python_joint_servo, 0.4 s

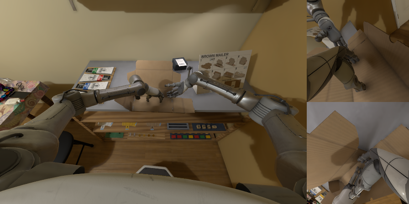R joints 52 41 -60 88 91 -53 123, 680 -47 921, -6 97 -24, 19 -23 -96, 104, tips 9 -10 133, 24 111 135, 7 113 135, -12 113 132. L joints 49 37 -65 94 69 -46 -26, 632 45 839, 12 0 -99, -14 99 -2, 78, tips 11 -4 134, 25 -98 136, 7 -99 135, -12 -100 131. Torso joints 801. Base. Head 5 53. Camera 128 8 1491, 60 5 -80, 9 -100 0
right.servo_j([0.912, 0.723, -1.043, 1.533, 1.584, -0.924, 2.151])
right.gripper.move(0.104)
right.move_thumb(0.009, -0.010, 0.133)
right.move_index(0.024, 0.111, 0.135)
right.move_middle(0.007, 0.113, 0.135)
right.move_ring(-0.012, 0.113, 0.132)
left.servo_j([0.854, 0.640, -1.135, 1.640, 1.197, -0.803, -0.446])
left.gripper.move(0.078)
left.move_thumb(0.011, -0.004, 0.134)
left.move_index(0.025, -0.098, 0.136)
left.move_middle(0.007, -0.099, 0.135)
left.move_ring(-0.012, -0.100, 0.131)
torso.move(0.801)
base.move(0.000, 0.000, 0.000)
head.move(0.089, 0.921)

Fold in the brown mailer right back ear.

right.servo_j([0.912, 0.722, -1.043, 1.530, 1.584, -0.923, 2.150])
right.move_index(0.025, 0.112, 0.135)
right.move_middle(0.006, 0.113, 0.135)
right.move_ring(-0.012, 0.112, 0.131)
left.servo_j([0.853, 0.630, -1.147, 1.624, 1.184, -0.809, -0.443])
left.gripper.move(0.081)
left.move_thumb(0.011, -0.003, 0.134)
left.move_index(0.026, -0.102, 0.135)
head.move(0.091, 0.920)
